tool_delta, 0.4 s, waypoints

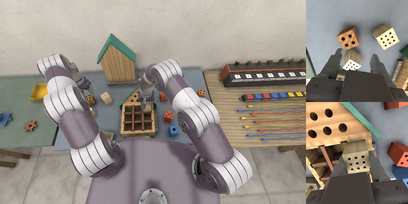R -39 800 433, 0 100 0, 100 0 5, 49. L -430 774 502, 0 100 0, 99 0 -12, 65. Base. Camera 1751, 0 87 49, 100 0 0

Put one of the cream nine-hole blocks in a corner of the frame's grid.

R500500536500500500488 L500500500500501502500 B500500500
